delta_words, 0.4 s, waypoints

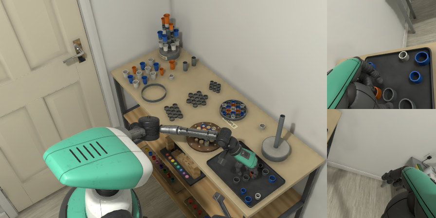R 188 1133 508, 0 100 0, 97 0 23, 96, tips 15 -12 123, 21 106 124, 4 106 125, -13 107 122, -28 104 102. L 250 1354 906, 3 100 -2, -93 4 36, 25, tips 15 -19 125, 15 -75 126, 6 -43 74, -10 -40 66, -21 -39 60. Base. Camera 1395, -6 71 70, 100 8 0

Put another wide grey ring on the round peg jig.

R right 0 L down 15 close 14t500491500i500512500m500500500r500500499l500500500 B500500500
